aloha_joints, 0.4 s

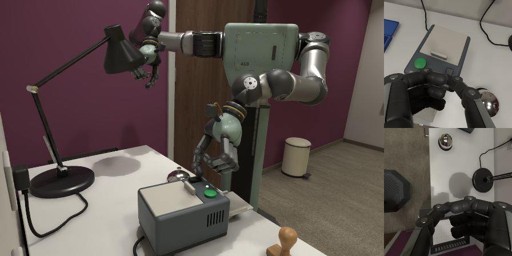R joints 84 108 -54 144 -84 12 170, 357 -422 1062, 43 5 -90, 71 -64 30, 0, tips 0 0 145, 23 11 108, 0 11 109, -23 11 108. L joints 59 -10 -40 50 -45 -50 143, 736 -183 913, 49 -42 -76, -62 -79 3, 0, tips 0 -1 144, 23 -11 108, 0 -11 108, -23 -11 108. Torso joints 707. Camera 1250 -145 1160, -96 -11 -27, -13 99 3
[1.027, -0.183, -0.695, 0.879, -0.782, -0.868, 2.492, 0.00, 0.000, -0.001, 0.144, 0.023, -0.011, 0.108, 0.000, -0.011, 0.108, -0.023, -0.011, 0.108, 1.458, 1.882, -0.936, 2.516, -1.461, 0.210, 2.964, 0.00, 0.000, 0.000, 0.145, 0.023, 0.011, 0.108, 0.000, 0.011, 0.109, -0.023, 0.011, 0.108, 0.707]

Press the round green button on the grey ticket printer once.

[1.100, -0.196, -0.636, 0.785, -0.810, -0.852, 2.454, 0.00, 0.000, 0.000, 0.145, 0.023, -0.011, 0.108, 0.000, -0.011, 0.109, -0.023, -0.011, 0.108, 1.458, 1.883, -0.935, 2.517, -1.462, 0.212, 2.965, 0.00, 0.000, -0.001, 0.145, 0.023, 0.011, 0.108, 0.000, 0.011, 0.109, -0.023, 0.011, 0.108, 0.707]
